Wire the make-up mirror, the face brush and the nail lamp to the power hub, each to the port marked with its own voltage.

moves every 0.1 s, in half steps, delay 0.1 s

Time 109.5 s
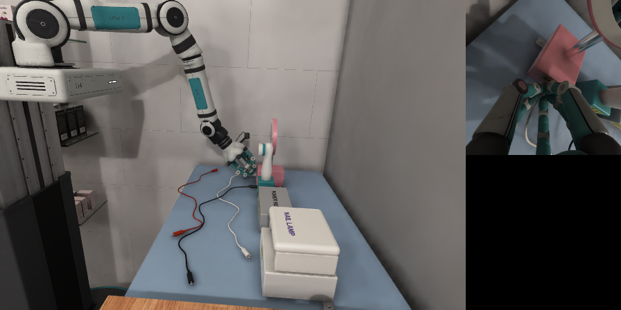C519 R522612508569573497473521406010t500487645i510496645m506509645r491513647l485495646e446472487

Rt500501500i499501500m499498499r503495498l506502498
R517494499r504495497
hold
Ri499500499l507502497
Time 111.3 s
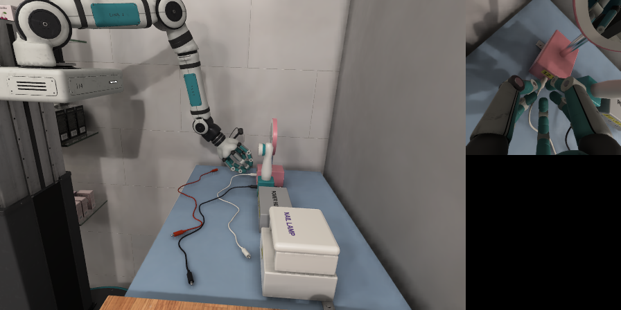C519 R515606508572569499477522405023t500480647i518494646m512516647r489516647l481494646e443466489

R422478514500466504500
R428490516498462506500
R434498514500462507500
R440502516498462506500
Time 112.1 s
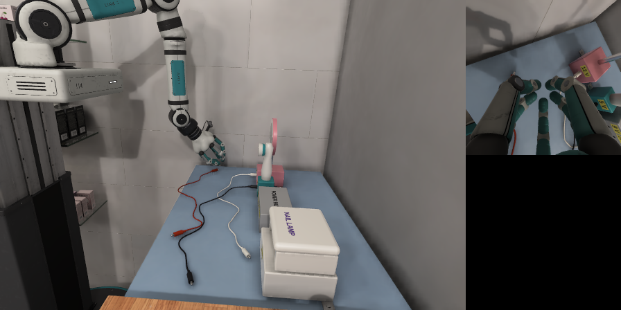C519 R486602517559575531525520405024t500480647i519494646m512516647r488516647l481494646e439454489

R455518518498464503500
R463520517498470503500
R474522514500476504500
R485520512501484503500
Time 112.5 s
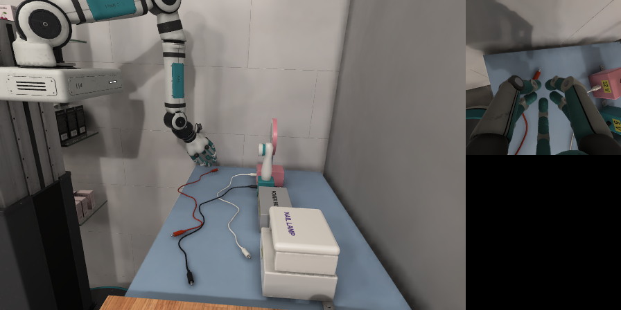C519 R476606521547577543547519414024t500480647i519494646m512516647r488516647l481494646e440456489

R495516508500492500500
R496510502
hold
hold
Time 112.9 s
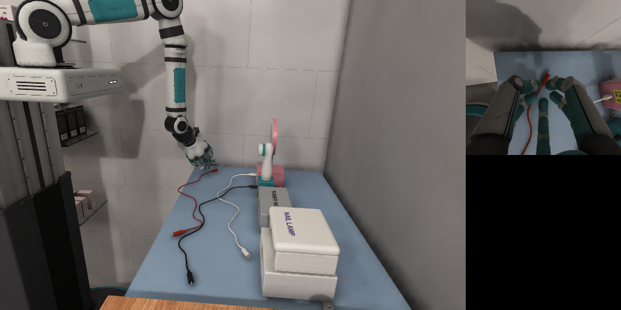C519 R474610523543578546554519418024t500480647i519494646m512516647r488516647l481494646e441460489

hold
hold
R511500509500504500500
R521502519500512500500
R521508523500522500500
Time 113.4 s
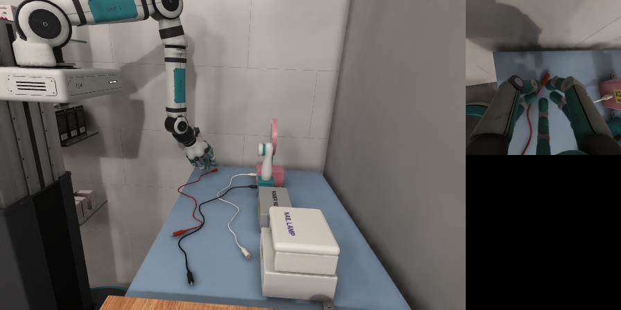C519 R475610524543578546553519417024t500480647i519494646m512516647r488516647l481494646e441460490

R516514522500526500500
R509520515500524500500
R503522509500518500500
R499520502
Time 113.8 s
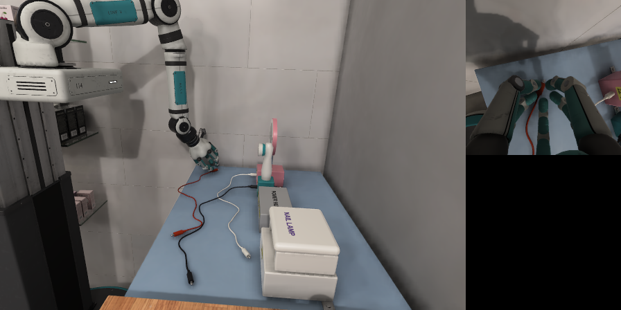C519 R479614529550578538538519410024t500480647i519494646m512516647r488516647l481494646e438464495

R498512499t500502500i499501500m499498500r501499500l501500500
R499506497t500505500i496502500m497496500r503496500l504501500
R499504497m497496500
R498504499t500505500i495501500m497496499r502496500l504502500
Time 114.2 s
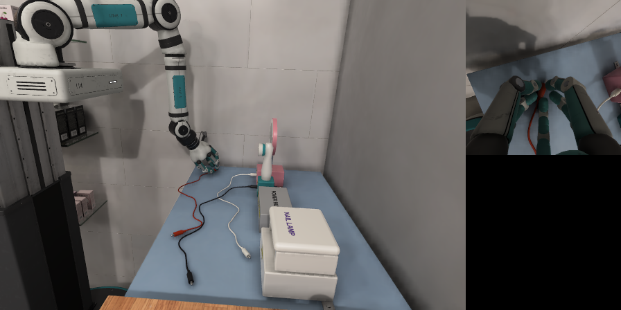C519 R480617529551578536535519408020t500482647i518494647m511515647r490515646l482494646e437467497

R498502499t500504500i496501500r502497500l505502500
R498502499t500502499i496501498m497496498r501497498l503502498
R498504499t500503497i494502496m496494496r502494496l505503496
hold
